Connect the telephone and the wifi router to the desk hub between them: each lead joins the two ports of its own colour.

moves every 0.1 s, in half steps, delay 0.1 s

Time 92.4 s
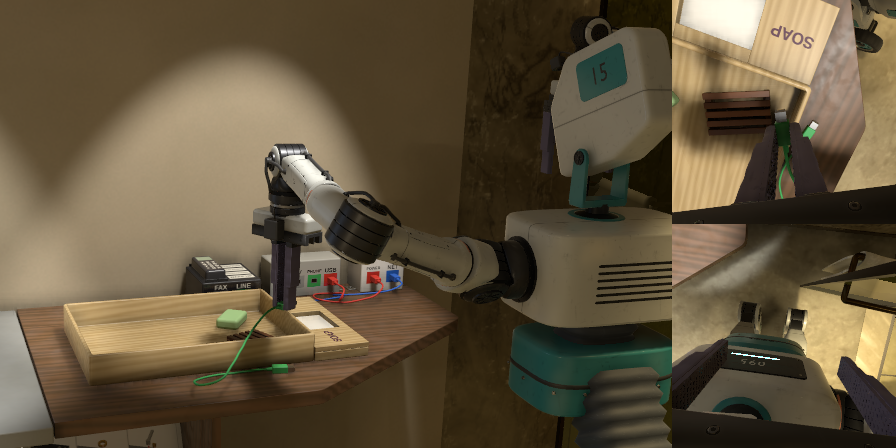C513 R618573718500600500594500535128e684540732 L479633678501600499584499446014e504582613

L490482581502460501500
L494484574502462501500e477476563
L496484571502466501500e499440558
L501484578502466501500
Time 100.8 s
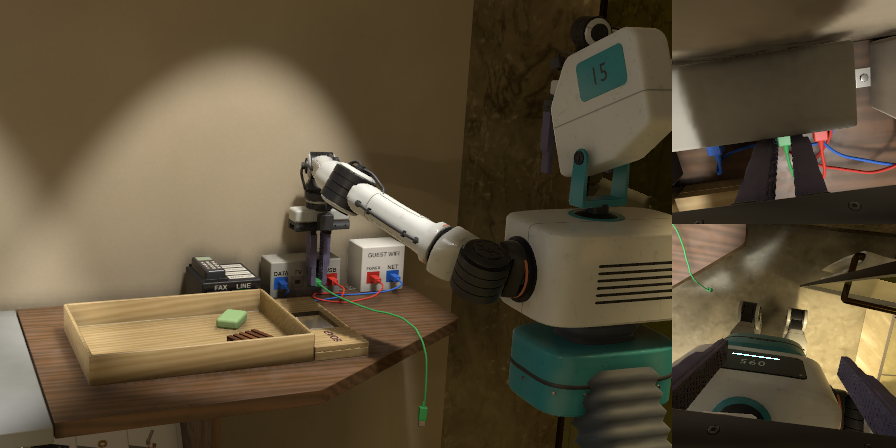C513 R618573718500600500594500535128e684540732 L493652773500600500592500540014e507583699

hold
hold
hold
hold
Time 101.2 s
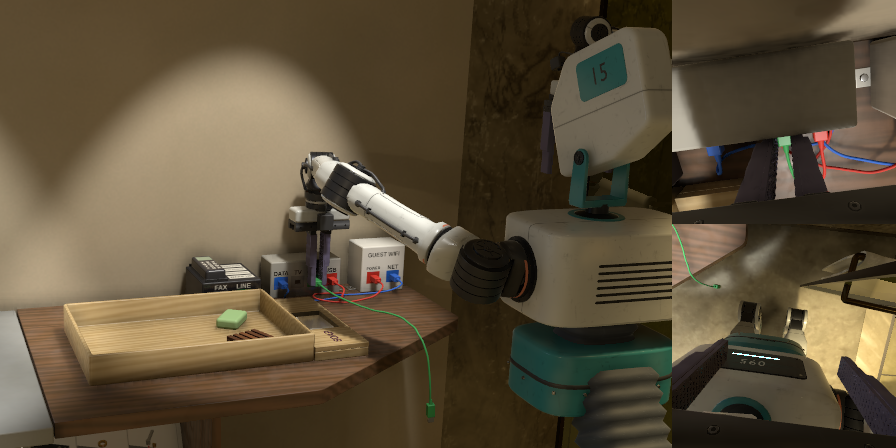C513 R618573718500600500594500535128e684540732 L493652773500600500592500540014e507583699

hold
hold
hold
hold
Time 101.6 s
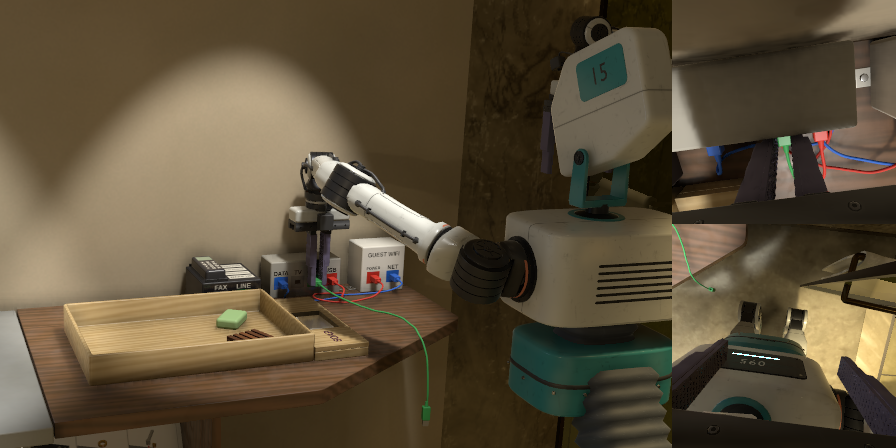C513 R618573718500600500594500535128e684540732 L493652773500600500592500540014e507583699

hold
hold
hold
hold
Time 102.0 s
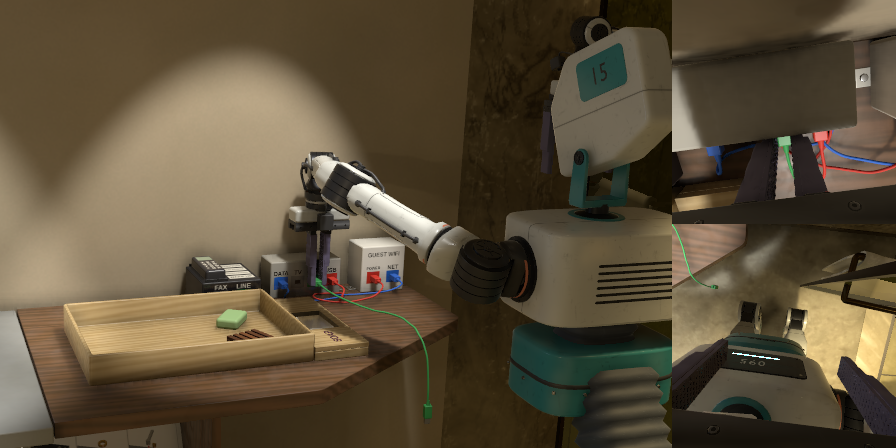C513 R618573718500600500594500535128e684540732 L493652773500600500592500540014e507583699

hold
hold
hold
hold
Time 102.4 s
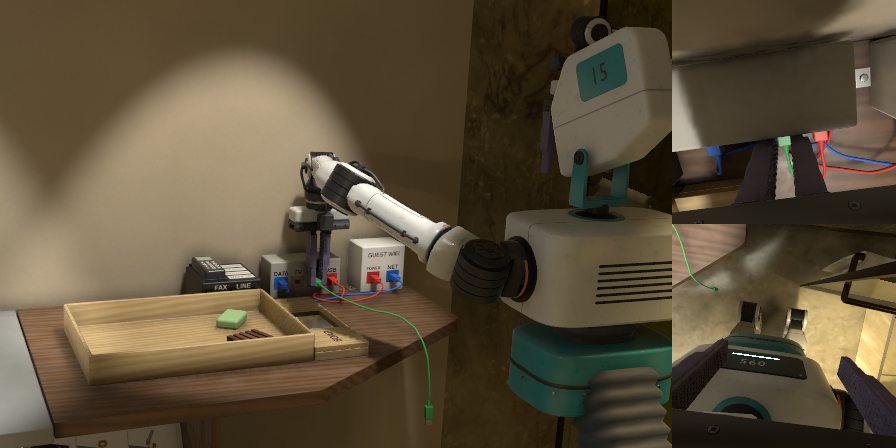C513 R618573718500600500594500535128e684540732 L493652773500600500592500540014e507583699

hold
hold
hold
hold
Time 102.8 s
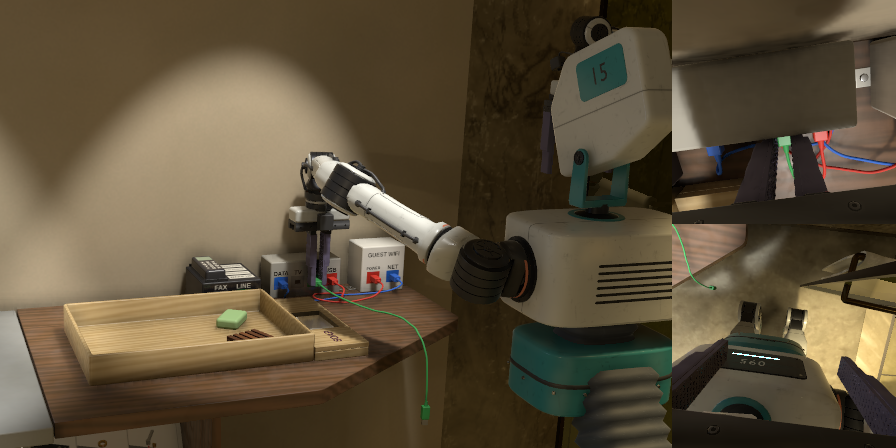C513 R618573718500600500594500535128e684540732 L493652773500600500592500540014e507583699

hold
hold
hold
hold
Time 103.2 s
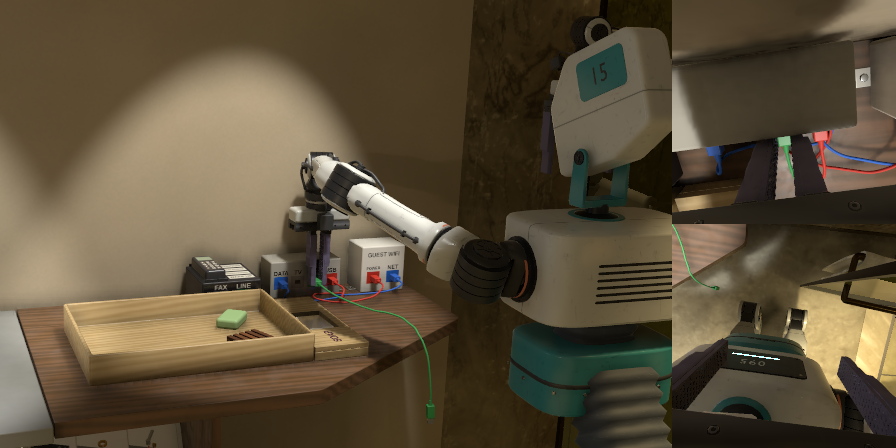C513 R618573718500600500594500535128e684540732 L493652773500600500592500540014e507583699

hold
hold
hold
hold
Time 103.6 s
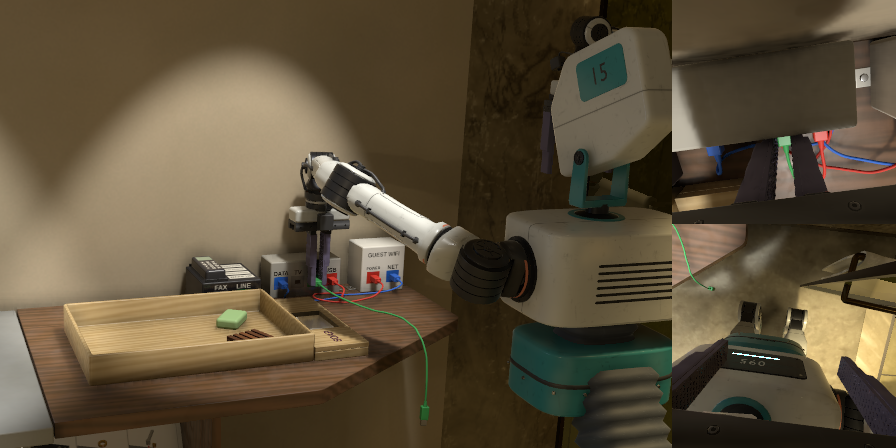C513 R618573718500600500594500535128e684540732 L493652773500600500592500540014e507583699

hold
hold
hold
hold
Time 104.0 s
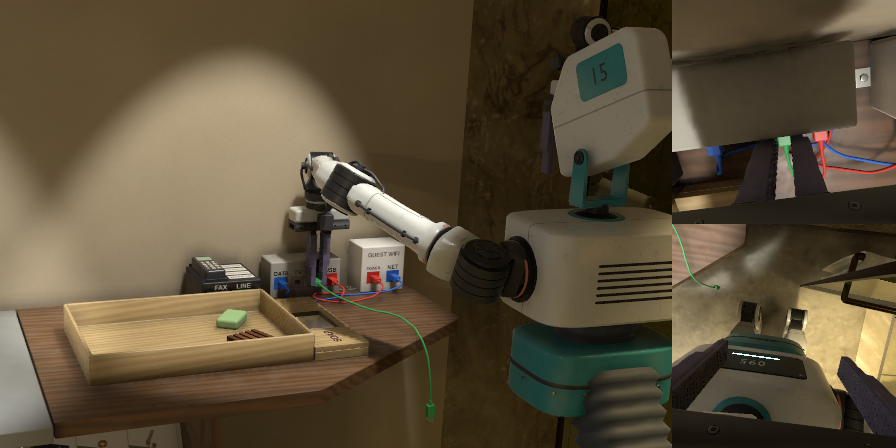C513 R618573718500600500594500535128e684540732 L493652773500600500592500540014e507583699

hold
hold
hold
hold
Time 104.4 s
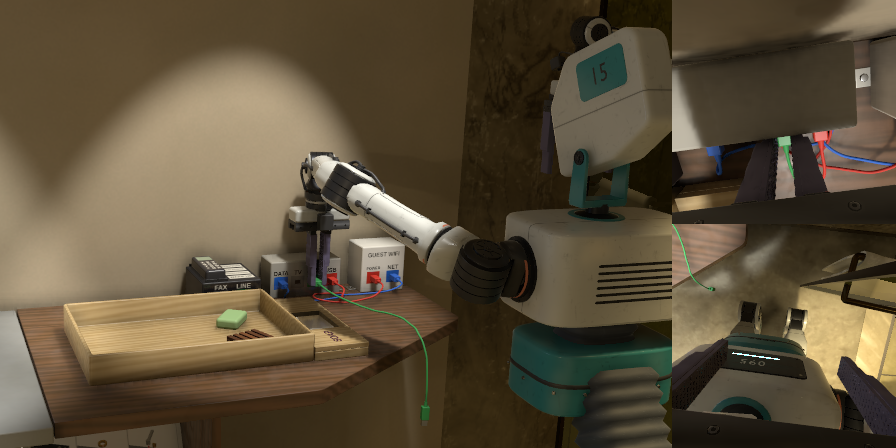C513 R618573718500600500594500535128e684540732 L493652773500600500592500540014e507583699

hold
hold
hold
hold
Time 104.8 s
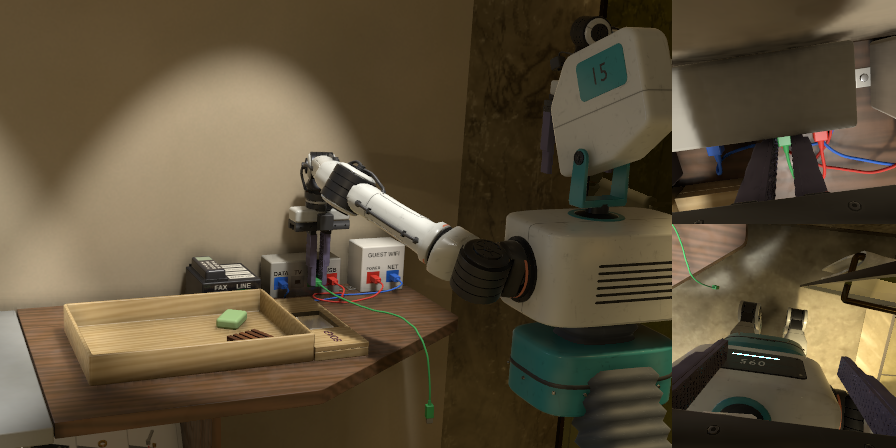C513 R618573718500600500594500535128e684540732 L493652773500600500592500540014e507583699

hold
hold
hold
hold
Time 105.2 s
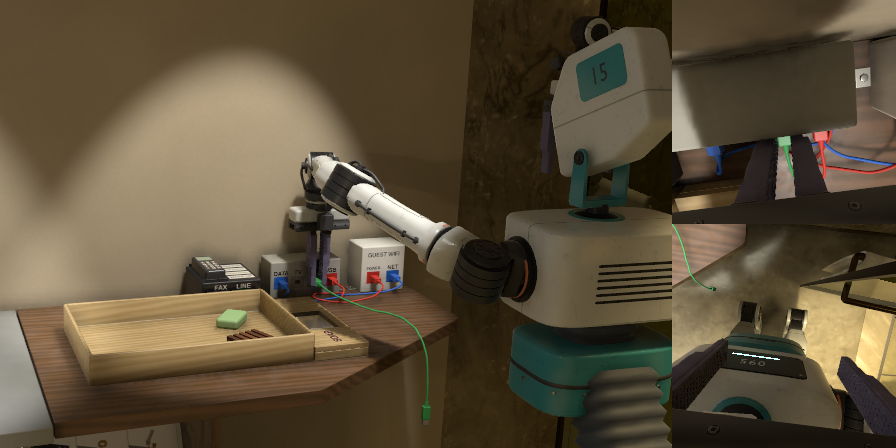C513 R618573718500600500594500535128e684540732 L493652773500600500592500540014e507583699

hold
hold
hold
hold
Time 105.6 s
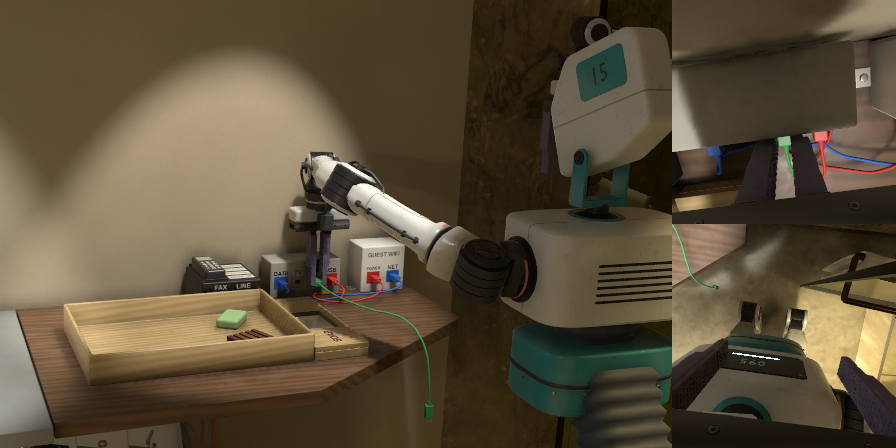C513 R618573718500600500594500535128e684540732 L493652773500600500592500540014e507583699

hold
hold
hold
hold
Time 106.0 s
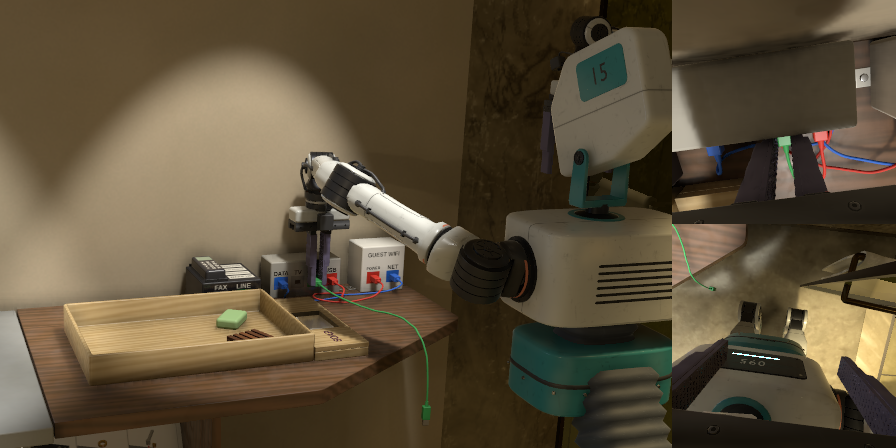C513 R618573718500600500594500535128e684540732 L493652773500600500592500540014e507583699

hold
hold
hold
hold
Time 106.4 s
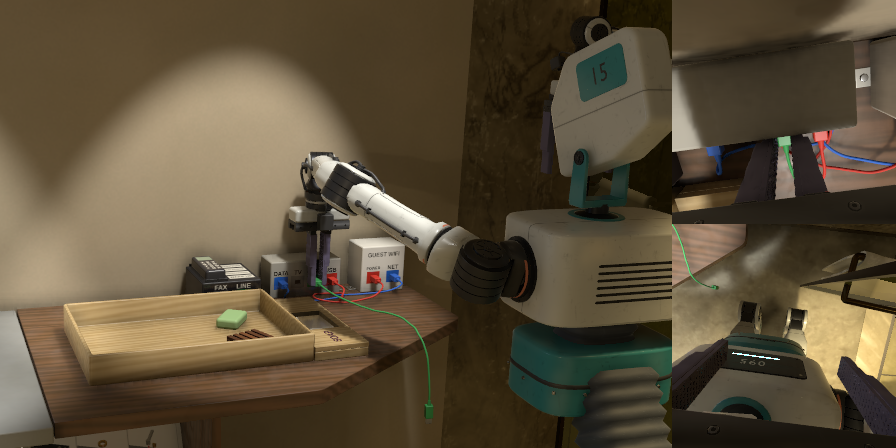C513 R618573718500600500594500535128e684540732 L493652773500600500592500540014e507583699

hold
hold
hold
hold
